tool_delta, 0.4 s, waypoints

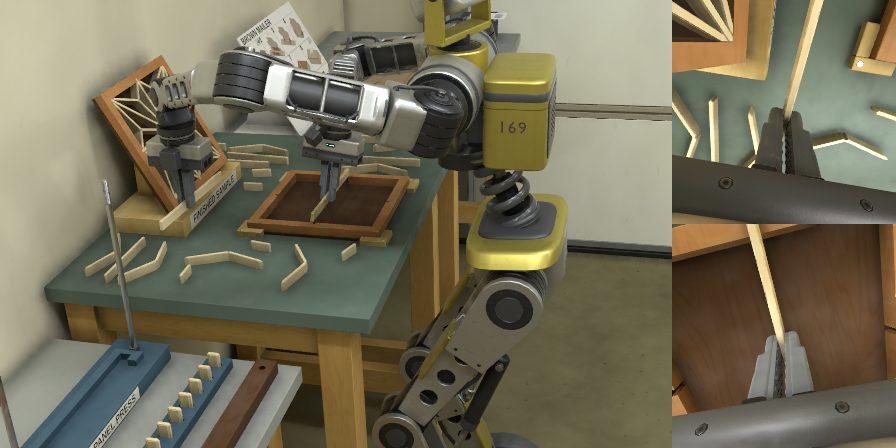R -64 773 1748, -17 98 -9, -95 -14 29, 5. L -325 725 1649, 0 100 -1, 94 0 -35, 5. Base. Camera 815, -3 43 90, 100 6 0

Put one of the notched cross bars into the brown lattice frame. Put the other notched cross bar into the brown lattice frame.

R495501501508500501495 L500500500500500500495 B500500500
